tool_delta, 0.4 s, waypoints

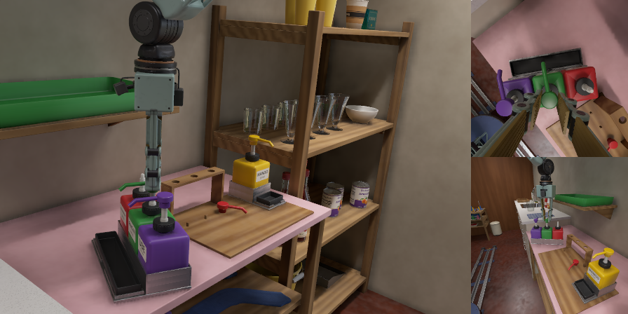R -163 361 994, 0 100 0, -13 0 99, 33. Base. Camera 580, 2 29 96, 100 -7 0

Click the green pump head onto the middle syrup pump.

R501501498500500500517 B500500500
